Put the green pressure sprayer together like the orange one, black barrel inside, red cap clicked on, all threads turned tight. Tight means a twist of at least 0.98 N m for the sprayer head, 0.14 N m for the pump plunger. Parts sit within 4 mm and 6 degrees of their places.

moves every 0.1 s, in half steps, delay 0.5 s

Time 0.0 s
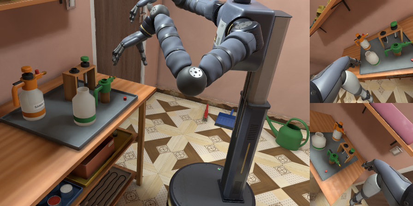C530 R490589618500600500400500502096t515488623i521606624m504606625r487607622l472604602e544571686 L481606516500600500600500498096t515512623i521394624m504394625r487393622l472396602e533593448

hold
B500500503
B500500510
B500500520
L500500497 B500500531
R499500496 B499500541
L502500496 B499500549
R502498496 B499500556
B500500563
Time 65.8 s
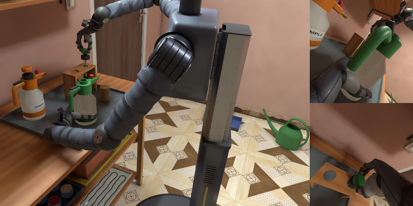C530 R417621598495600502414495551032t515522624i523568625m505568625r491540559l479540554e511557622 L432674527577520561559515420095t515503625i521388619m504398627r487397623l472395601e469642437

hold
Rr500502499l500501499
hold
hold
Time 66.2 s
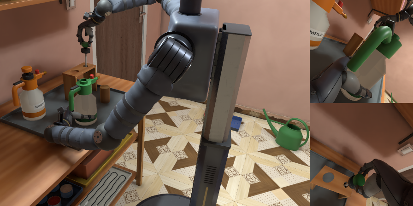C530 R418616598494600504414493551032t515522624i523568625m505568625r490541557l479541552e512554622 L431674527577520561559515420095t515503625i521388619m504398627r487397623l472395601e469642437

R498498501
R497494502
R498476501
R502454499
R506430495
R507416489
R511416469
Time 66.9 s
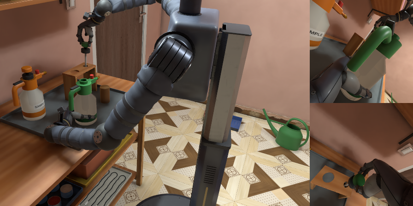C530 R417615598494600503414493551032t515522624i523568625m505568625r490543556l478542551e512554622 L432674527577520561559515420095t515503625i521388619m504398627r487397623l472395601e469642437

R513428442500494500500
R513454413499476498500e493470488
R516480394500454497500e493480491
R517494382499426496500e496498498
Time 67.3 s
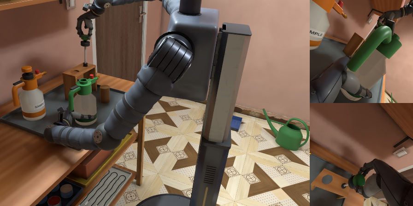C530 R418601597494600503414493551032t515522624i523568625m505568625r490543556l478542551e514550621 L432674527577520561559515420095t515503625i521388619m504398627r487397623l472395601e469642437

R517498380499402496500e494506499
R517500380501394494500
R515500379501396494500
R512500379500416497500
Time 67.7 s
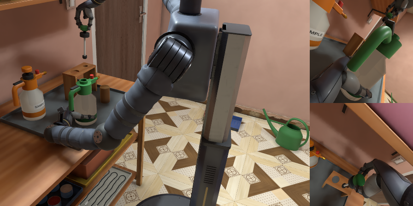C530 R421591580494600503406493534032t515522624i523568625m505568625r490543556l478542551e513544619 L432674527577520561559515420095t515503625i521388619m504398627r487397623l472395601e469642437

R513500383500442500500e444490470
R513500400500470500500e451482467
R514500420499490498500e462478468
R509500447
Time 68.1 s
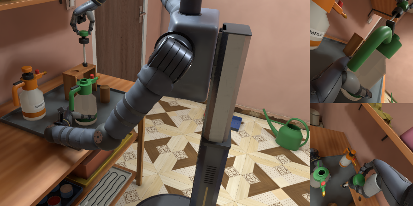C530 R426590553498600501408498461032t515522624i523568625m505568625r490543556l478542551e508546617 L432674527577521561559515420095t515503625i521388619m504398627r487397623l472395601e469642437

R504500469
R503500488498500501500
hold
hold
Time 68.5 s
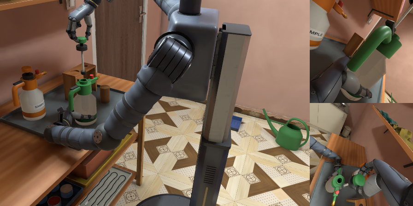C530 R429590531498600501422499437032t515522624i523568625m505568625r490543556l478542551e497542610 L431674527577520561559515420095t515503625i521388619m504398627r487397623l472395601e469642437

R500500500
hold
hold
hold
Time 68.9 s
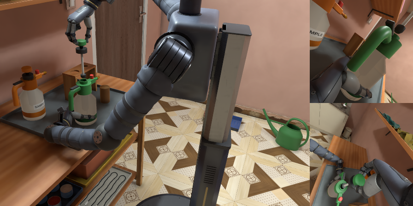C530 R430591527498600500422499437032t515522624i523568625m505568625r490543556l478542551e495541608 L431674527577520561559515420095t515503625i521388619m504398627r487397623l472395601e469642437

R500506500
R500516500
R500530500
R500540500
R500544500
R500546500
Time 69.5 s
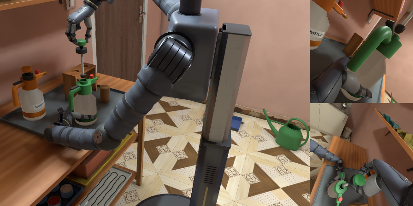C530 R430591527498600500422498437032t515522624i523568625m505568625r490543556l478542551e495541608 L431674527577520561559515420095t515503625i521388619m504398627r487397623l472395601e469642437

R500548500e492512499
R500552500
R500556500
R500560500
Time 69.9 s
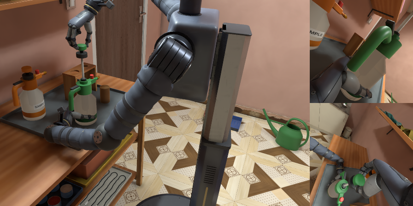C530 R430598527498600500422499437032t515522624i523568625m505568625r490543556l478542551e494544609 L431674527577520561559515420095t515503625i521388619m504398627r487397623l472395601e469642437

R500556500
R500548500t503539485m500480491
R502534499
R502520499
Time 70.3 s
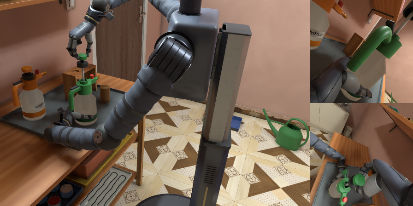C530 R429609527498600500422498437032t515522624i523568625m505568625r490543556l478542551e492548609 L432674527577520561559515420095t515503625i521388619m504398627r487397623l472395601e469642437

R500508500 Lt497467501i502508503
hold
R500498500502500499500
hold
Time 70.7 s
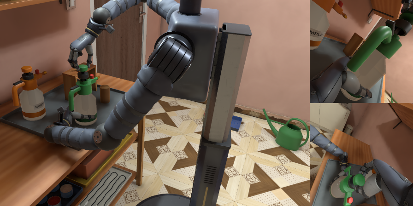C530 R429621527498600500422499437031t514522624i523568625m505568625r490543556l478542551e489553609 L431674527577520561559515420095t515503625i521388619m504398627r487397623l472395601e469642437

hold
R500500500
R500504500
R500508500
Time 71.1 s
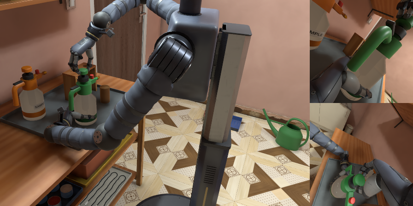C530 R429622527498600500422499437031t514522624i523568625m505568625r490543556l478542551e489554609 L432674527577520561559515420095t515503625i521388619m504398627r488397623l472395601e469642437

R500508500
R500510500
R500510500
R500500500 L500500500500500500500
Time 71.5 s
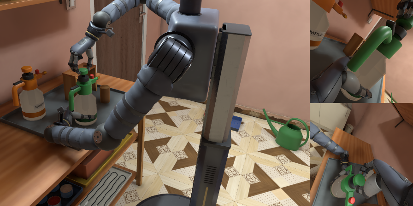C530 R429623527499600501422499437031t514522624i523568625m505568625r490543556l478542551e489554609 L432674527577520561559515420095t515503625i521388619m504398627r488397623l472395601e469642437

hold
hold
hold
hold
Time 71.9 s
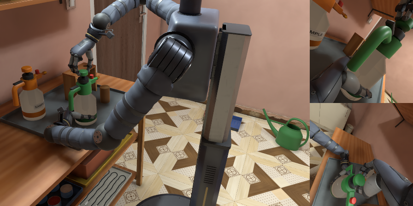C530 R429624527498600500422499437031t514522624i523568625m505568625r490543556l478542551e488555609 L431674527577520561559514420095t515503625i521388619m504398627r488397623l472395601e469642437

hold
R501500502500514500500
R501500502500532500500
R500502500500560500500e480524490 L500500500498498501500
R499502498500586500500 L500500500500496500500t499467501i500508503
R499502498500602500500 L500500500501494502500
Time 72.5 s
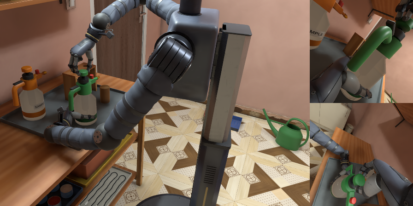C530 R429624527499600501422499437031t514522624i523568625m505568625r490543556l478542551e488555609 L431674527577520561559514420095t515503625i521388619m504398627r488397623l472395601e469642437

R497502500500608500500 L499500498501492502500
R500500500500610500500t506539485e431490415 L499500498500492500500
R500500500502612499500e433486405 L502500499498492501500
R500502500502612499500e442484403 L502500499498492501500
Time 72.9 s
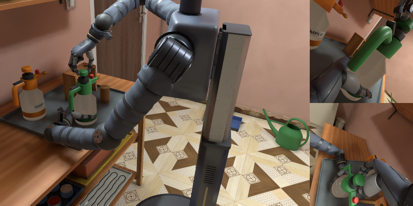C530 R429624527499600501406499466031t513522624i523568625m505568625r490543556l478542551e484558606 L432674527577520561560514421095t514503625i521389619m504398627r488397623l472395601e469642437

R502502499502612499500e457456399 L500500500500492500500
R501500502502612499500e468458408 L500500500500492500500
R501500502502612499500e478474423 L500500500498492501500
R501500502500612500500e482492438 L501500502498492501500
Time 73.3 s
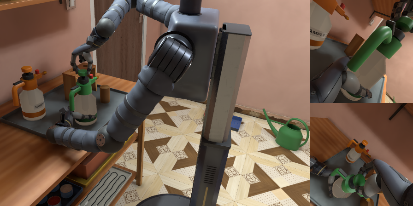C530 R429624527499600500411499545031t513522624i523568625m505568625r490543556l478542551e470556589 L431674527573520565564514424095t515503625i521389619m504398627r487397623l472395601e472644434

R501500502500610500500e487496451 L501500502500490500500
R500500500499610498500 L501500502500492500500
R500500500500610500500e491522489 L501500502498492501500
R501500502500610500500 L501500502498492501500
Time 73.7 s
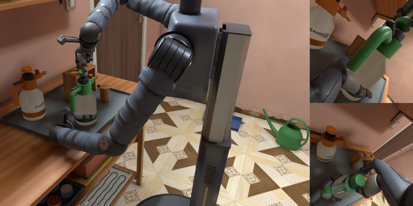C530 R429624527500600501475499597031t514522624i523568625m505568625r490543556l478542551e463550570 L431674527569520569568514428095t515503625i521389619m504398627r487397623l472395601e475646432

R503500500500610500500 L503500500500492500500
R503500500498610501500 L503500500500492500500
R503500500498610501500 L501500502498492501500
R501500502500610500500 L501500502498492501500
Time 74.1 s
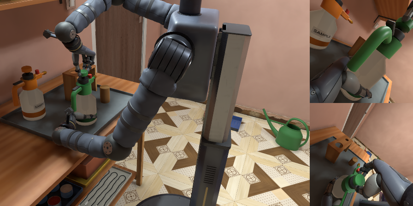C530 R429624527501600500556499583031t514522624i523568625m505568625r490543556l478542551e460552563 L431674527565520573572514432095t515503625i521389619m504398627r487397623l472395601e478647430

R500500500500610500500 L503500500498492501500
R502500499498610501500 L503500500498492501500
R501500502498610501500 L503500500500492500500
R501500502498610501500 L501500502500492500500
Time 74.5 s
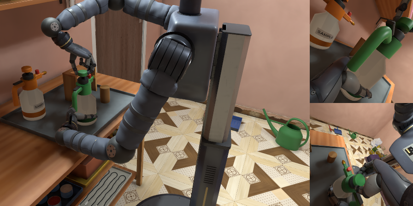C530 R430624527501600499599500513031t514522624i523568625m505568625r490543556l478542551e461556571 L431674527560520577576514437095t515503625i521389619m504398627r487397623l472395601e481649429

R500500500500610503500 L501500502498492501500
R502500499500610503500e564450556 L502500499498492501500
R500500497500610503500 L502500499498492501500
R500500497500604500500t506540484i497479492m501480491
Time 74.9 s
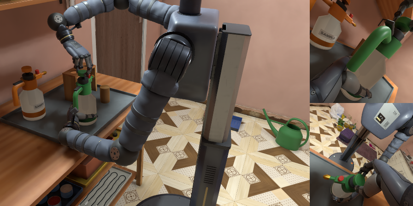C530 R430624527500600499576499435031t514522624i523568625m505568625r490543556l478542551e470556588 L431674528555520581580514442095t515503625i520389619m504398627r487397623l472395601e485650428

R500500497498594501500 L500500497500496500500
R499500498498572501500 L499500498500496500500
R500500500500546500500i497479493m499481492e506430442
R499500498500522500500
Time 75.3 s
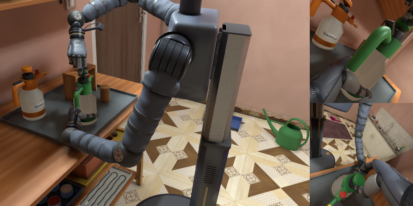C530 R429625527499600500502500400031t514521624i523568625m505568625r490543556l478542551e483546600 L431674528551520584583514446095t515503625i520389619m504398627r487397623l472395601e487651427

R500500500
hold
hold
Rt505531490i498484495m499485494
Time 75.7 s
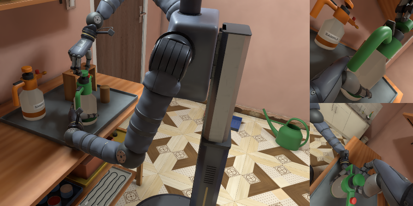C530 R430625527498600500443499418032t514521624i523568625m507568625r490543556l478542551e487526590 L432674528548520585585514449095t515503625i521389619m504398627r487397623l472395601e489651427

R500498497t502511498i499495499m500495498
R500498500500498500500t500499500i500501500m500501500
R500498500500492500500t500498500i500502500m500502500
R502500499500470500500t500497500i500503500m500504500
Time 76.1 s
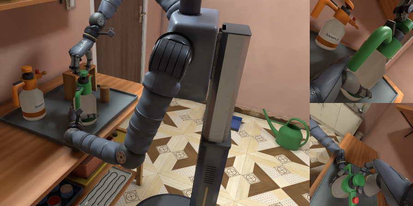C530 R429625527498600500439499421032t514521624i522568625m507568625r490543556l478542551e487525589 L431674528548520585585514449095t515503625i521389619m504398627r487397623l472395601e489651427

R502500499502446499500t500497500i500504500m500504500
R498500504502422499500t500492499i500510500m500511500r500498504l500499504
R499500506500402500500i501508500m500508500l500499503
R500500503499392498500t500497500i501506500r500498507l501498506
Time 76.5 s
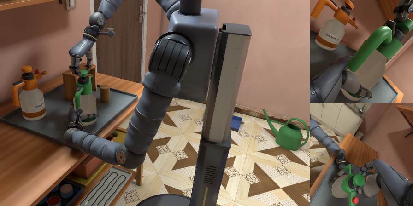C530 R429624527498600500440499420035t515519625i523570626m507569625r490543556l478542551e487526590 L431674528548520585585514449095t515503625i521389619m504398627r487397623l472395601e489651427

R502500499500388500500r500500504l500500503
R502500496500388500500t500502500r500500503l500500503 L500500497500502500500
R503500498502388499500m499500500r500500502l500500502
R503500500502388499500r500500502 L500500500498504501500
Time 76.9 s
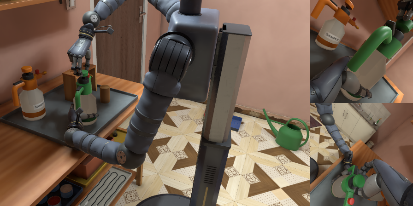C530 R430624527499600500483500401048t515513624i523577626m507577625r490542557l478541552e483549602 L431674528548520585585514449095t515503625i521389619m504398627r487397623l472395601e489651426

R500500500502388499500r500500502e451502411
R500500500503388500500r500500502l500500501 L500500500500502500500
R500498500503388500500 L501500502500502500500
R500498500503388500500r500499501 L501500502
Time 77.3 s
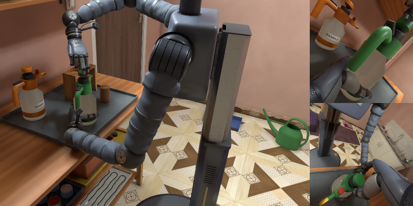C530 R430624527499600498562499421053t515512624i523580626m507580625r490541563l478540557e470559590 L431674528549520585584514448095t515503625i521389619m504398627r487397623l472395601e488651427

R500498500504388502500l501499501e488472446 L501500502498502501500
R500498500502388503500e497450454 L500500500498504501500
R500498500501388502500
R500500500503388500500 L502500499500502500500
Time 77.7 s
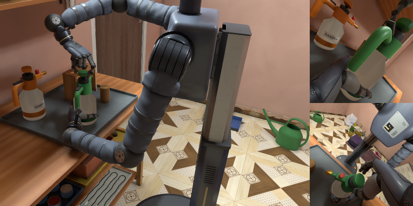C530 R430625527501600497600499494052t515513624i523580626m506580625r490541565l478540558e461560573 L431674528550520584583514447095t515503625i521389619m504398627r487397623l472395601e487650427

R498500501503388500500e511464504 L503500500500502500500
R498500501500390500500 L501500502
R500498500500390500500 L500500500498504501500
R502498499500390500500e525480551
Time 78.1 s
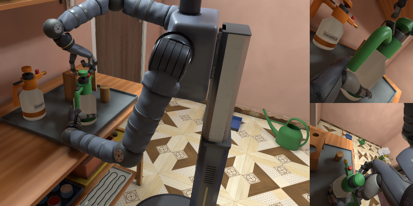C530 R430624527501600499570500571052t515513624i523580626m506580625r490540566l479539560e460552564 L431674528552521583582514445095t515503625i521389619m504398627r487397623l472395601e486650427

R500500500500390500500 L500500500500502500500
R500500500500390500500 L500500500500502500500
R500500500501390502500
R502500499501390502500
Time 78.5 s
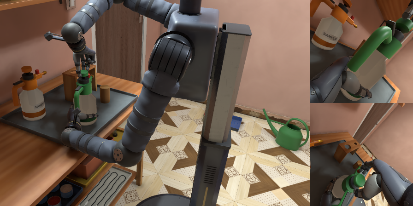C530 R429625527501600501493500600052t515513624i523580626m506580625r490540566l479539560e464545568 L431674528553520582582515444095t515503625i521389619m504398627r487397623l472395601e485650428

R502500499500390500500 L500500500498502501500
R500500500499394498500e563506580
R498498501500400500500
R498498501500414500500
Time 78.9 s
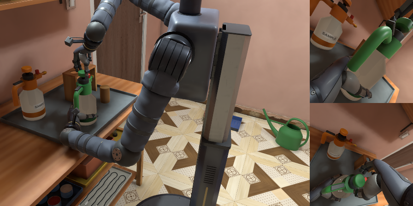C530 R429624527500600501420499561052t515513624i524580626m506580625r490540566l479539560e472543584 L431674528555520581581515442095t515503625i521389619m504398627r487397623l472395601e485650428

R498500501499432498500
R498500501499442498500e516486508
R498500501498448501500
R497498500498456501500e505518513
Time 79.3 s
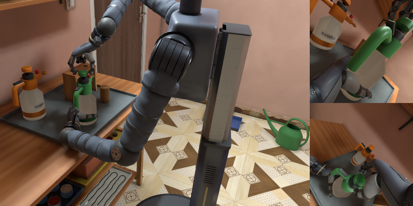C530 R430624527499600502402500483052t515513624i524580626m506580625r490540566l479539560e484544600 L431674528555521581580514442095t515503625i521389619m504398627r487397623l472395601e484650428

R498500501500470500500
R500500503500486500500
hold
hold
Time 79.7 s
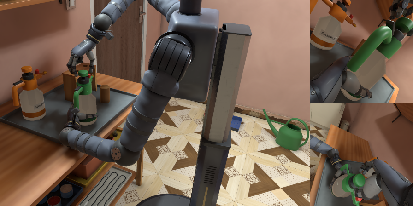C530 R430624527499600501423500436052t515513624i524580626m506580625r490540566l479539560e488542603 L431674528555521581580515442095t515503625i521389619m504398627r487397623l472395601e484649428

R500502500t500504500i500496499m500497500
Rt500505500i500495499m500495500
R501502502i500495500
Rt500504500i500496500m500496500
